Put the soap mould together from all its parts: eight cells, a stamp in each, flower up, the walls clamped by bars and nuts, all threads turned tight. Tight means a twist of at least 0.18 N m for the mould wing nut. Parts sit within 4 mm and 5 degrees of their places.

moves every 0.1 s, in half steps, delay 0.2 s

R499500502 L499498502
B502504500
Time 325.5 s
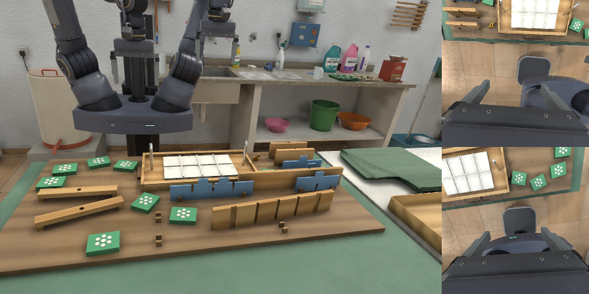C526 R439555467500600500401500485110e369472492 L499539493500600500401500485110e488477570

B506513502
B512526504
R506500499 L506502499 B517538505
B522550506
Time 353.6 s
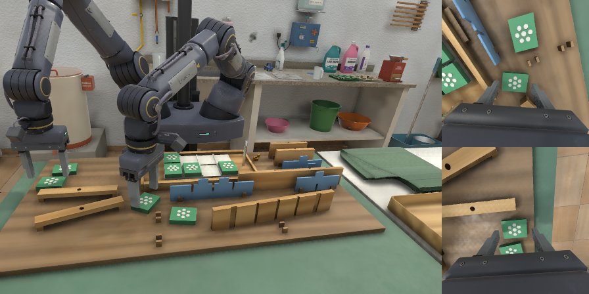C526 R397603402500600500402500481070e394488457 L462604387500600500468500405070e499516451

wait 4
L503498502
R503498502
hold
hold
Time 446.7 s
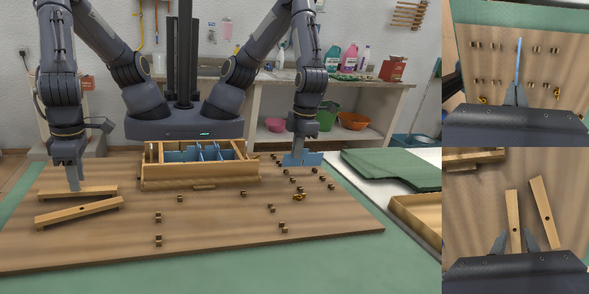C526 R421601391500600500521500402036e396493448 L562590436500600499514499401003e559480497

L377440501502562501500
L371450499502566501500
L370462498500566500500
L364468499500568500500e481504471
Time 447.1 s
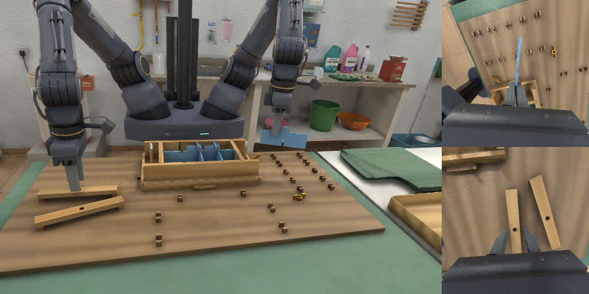C526 R420601391500600500521500402036e396494448 L543577436500600500480500402003e555476501

L363476500499570502500
L364484499500570503500
L361494499502570501500
L363508500500570500500
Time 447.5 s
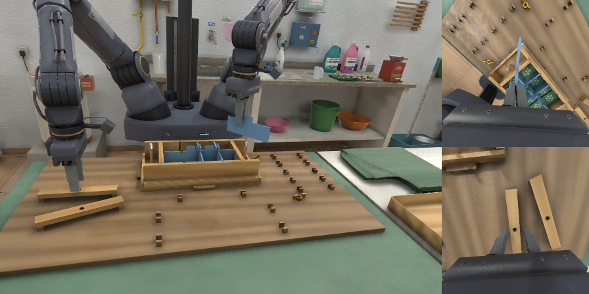C526 R420601391500600500521500402036e396494448 L516570435501600500438500422003e550477497

L370528501499566502500
L386546500499558502500
L420556500499540502500
L462552501499520502500
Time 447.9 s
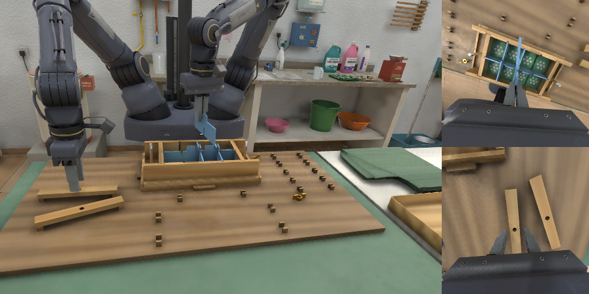C526 R420601391500600500521500402036e396494448 L485573435500600500406500466003e538482479

L490534503499506502500
L500516503e502510487
hold
L502500501500500500500
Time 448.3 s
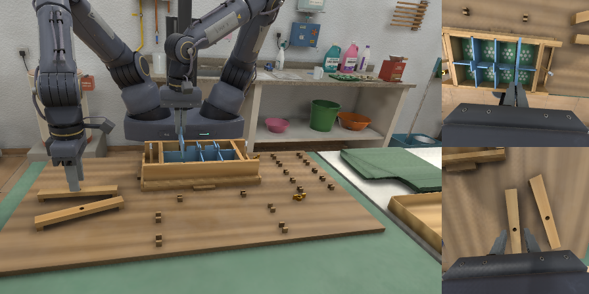C526 R420601391500600500521500402036e396494449 L477582435500600500402500479003e534485473

L502498501
hold
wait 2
L503498502
hold
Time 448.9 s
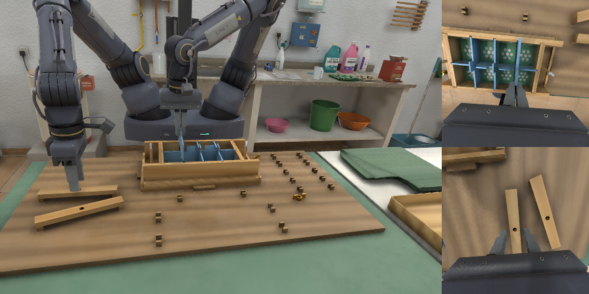C526 R420601391500600500521500402036e396494448 L477582435500600500402500480003e534485473

L503498502
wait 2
L502500504
L502502504
L502506504
L503510502
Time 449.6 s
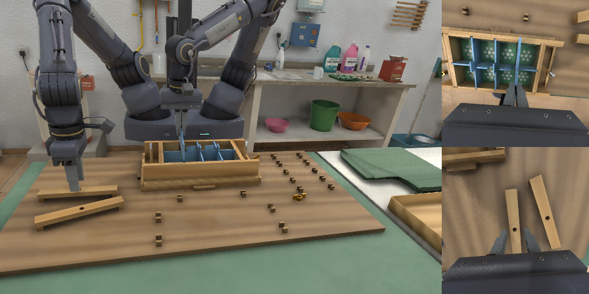C526 R420601391500600500521500402036e396494448 L477582435500600500402500479003e534485473

L503512502
L502512501
L500510503
L500510503
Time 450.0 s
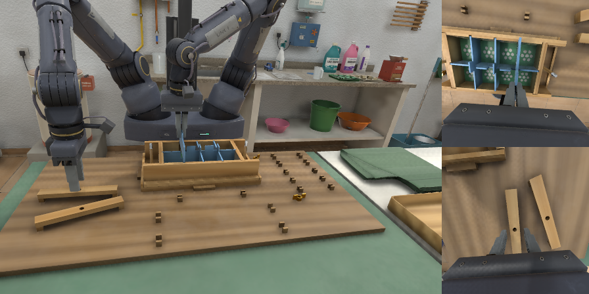C526 R420601391500600500521500402036e396494448 L478584435500600500402500479003e534486472

L500510503
L500512503
L500512503
L500510503
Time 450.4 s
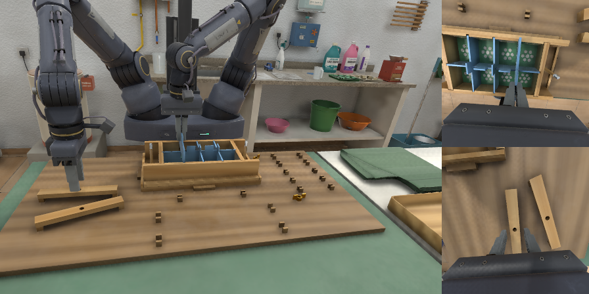C526 R420601391500600500521500402036e396494448 L478587435500600500402500479003e534486471

L502510501
L502510501
L502512501
L500512503
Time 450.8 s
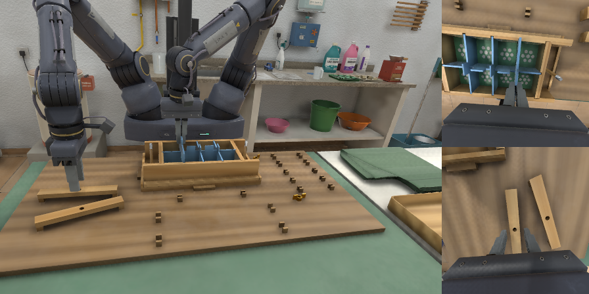C526 R420601391500600500521500402036e396494448 L478589435500600500402500479003e533487470

L500512503
L500510503
L502510501
L502510501
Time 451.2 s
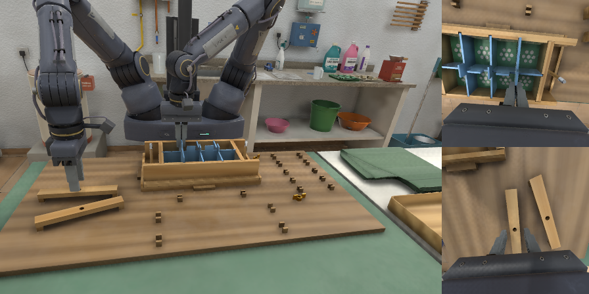C526 R420601391500600500521500402036e396494448 L478592435500600500402500479003e532488469

L502512504
L502510504
L500508503
hold
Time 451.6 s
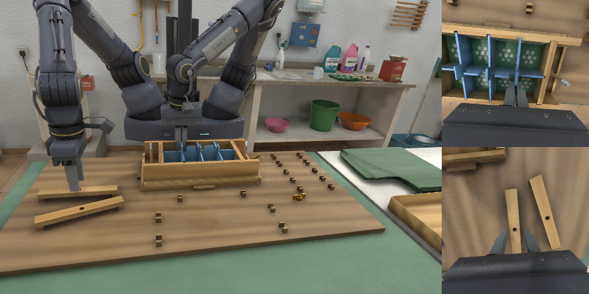C526 R420601391500600500521500402036e396494448 L478595435500600500402500479003e531489467

hold
hold
L502498501
hold
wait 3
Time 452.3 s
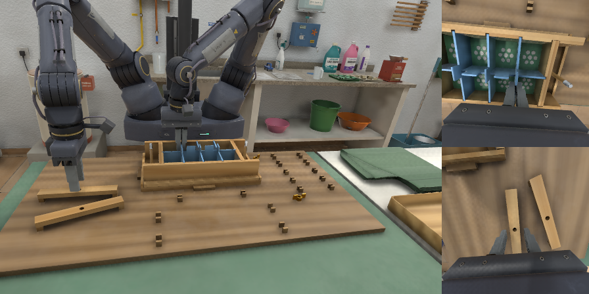C526 R420601391500600500521500402036e396494448 L478595435500600500402500479003e531489467

R502508504
R504520505
R502526504
R500520503
R500512503
R503508502500500500464 L500500503500500500510
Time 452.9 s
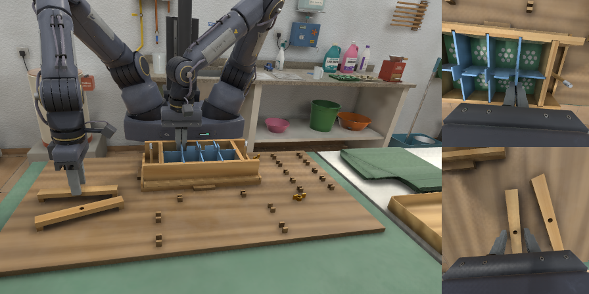C526 R421605392500600500521500402036e397495447 L478595435500600500402500479003e531489467

R502502501
hold
hold
hold
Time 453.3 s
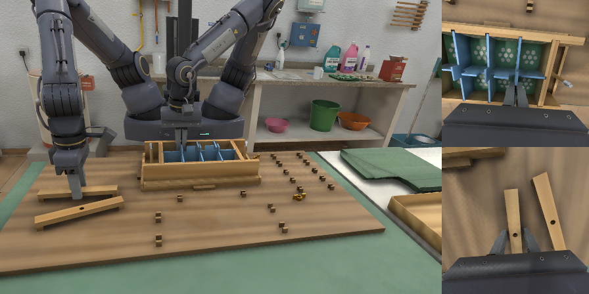C526 R421607392500600500521500402036e397496446 L478596435500600500402500479010e531489467

hold
R500494503 L502494501
R502474504 L502478501
R507450508500506500500 L502456501
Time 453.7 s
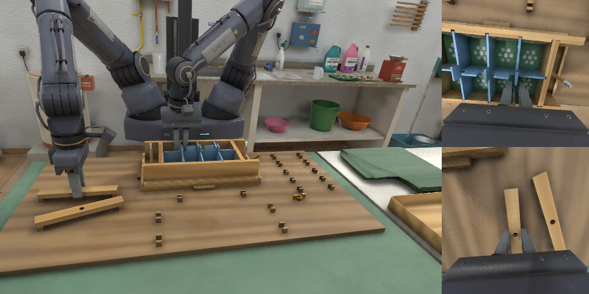C526 R420607392500600500521500402024e397496446 L478596435500600500402500479013e531489467

R526424522500528500500 L505434504500502500500
R546414542500554500500 L513424500500506500500
R564420555500574500500 L546434489500520500500
R572432564500584500500 L579450477500536500517
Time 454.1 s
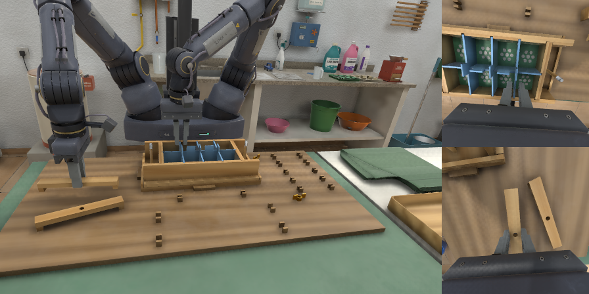C526 R422598393500600500513500401024e397491451 L478588435500600500402500480013e533486471

R574446565501588498500 L609468467500548500500
R572454564501586498500 L616478464500554500500
R572462564501586498500 L622488463500558500500e572514521
R572470564501586498500 L622492463500558500500
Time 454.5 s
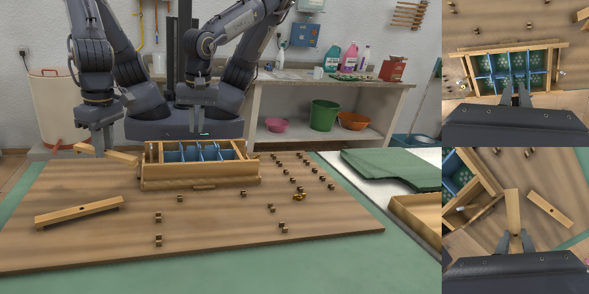C526 R436584405500600499458499409024e404481462 L492577430500600500400500502015e544484478

R571484562501586498500 L624496460500558500500
R568498560503582500500 L623498462500558497500
R549518544502562501500 L620502462500558497500
R530530527500540500500 L622504463498558499500
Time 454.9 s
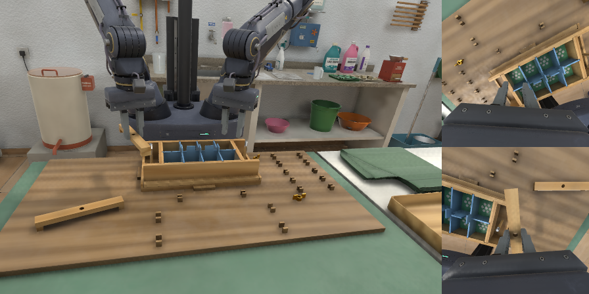C526 R451578418500600499414500450024e410476469 L517575422499600500409499541030e558487482

R513526512 L620506462500558500500
R504512505 L619508464500558500500e546540495
L617514463498558499500e546546489
R499500502500502500500 L611520465498552499500e542548487
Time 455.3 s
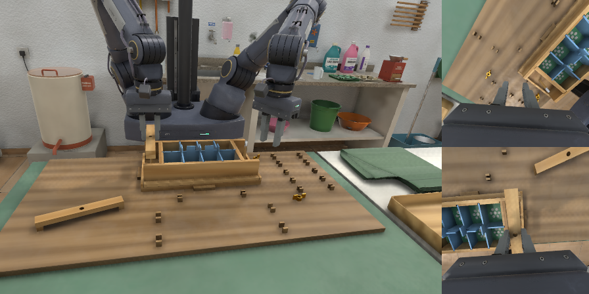C526 R458583424500600500402500479024e415476468 L545576413499600500437499577030e570494483

L583522475500540497500
R499500502500500500500 L554522485498526499500
L522514494498514499500
hold
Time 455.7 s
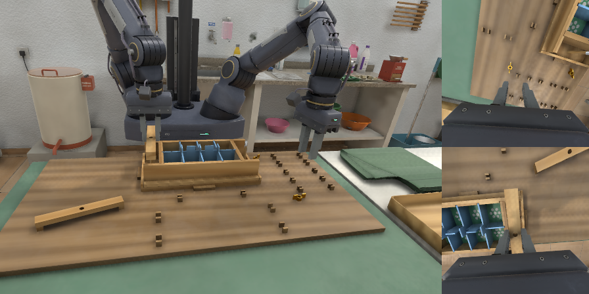C526 R458583424500600500402500480024e415475468 L565580406500600500465500594030e576502481

L497498500
hold
hold
hold
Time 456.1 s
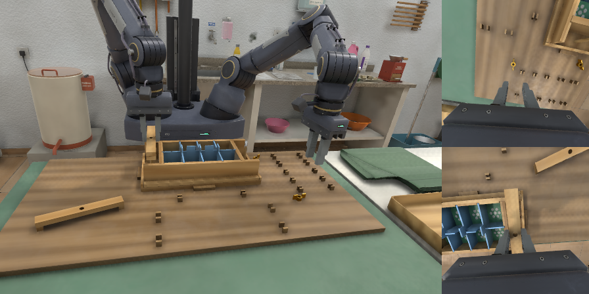C526 R458583424500600500402500479024e415475468 L567582406500600500469500595030e577503481

L497498500
R496500502 L494496501
hold
hold
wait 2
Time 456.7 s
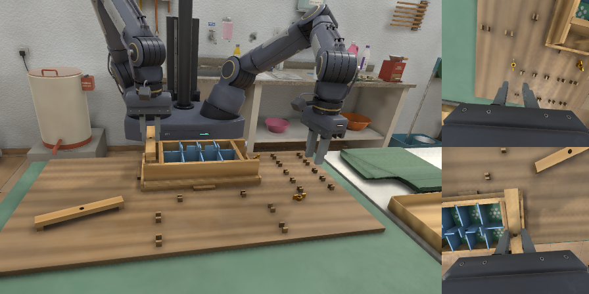C526 R458584424500600500402500479024e415475468 L566581406500600500469500595030e576502481

R497500500
R497504500
R497506500
R499508502
R499510502
R499510502
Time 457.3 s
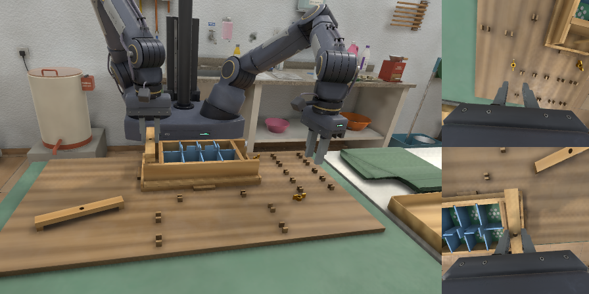C526 R458585424500600500402500479024e415476467 L566581406500600500469500595030e576502481

R499510502
R499510502
R499510502
R499510502
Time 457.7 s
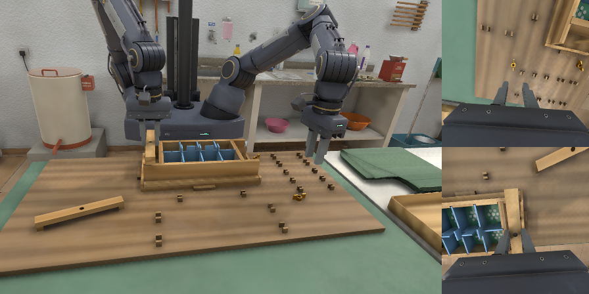C526 R458587424500600500402500479024e416476466 L566581406500600500469500595030e576502481

R499508502
R499508502
R499498502
hold
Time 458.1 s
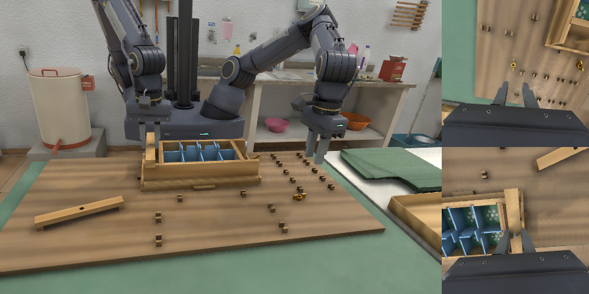C526 R458589423500600500402500479024e417477465 L567581406500600500469500595030e576502481

hold
hold
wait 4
R500494503
hold
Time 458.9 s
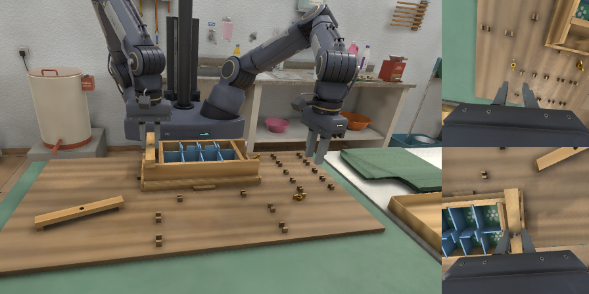C526 R458589423500600500402500479024e417477465 L566581406500600500469500595030e576502481

hold
R499502502
R499506502
R499510502
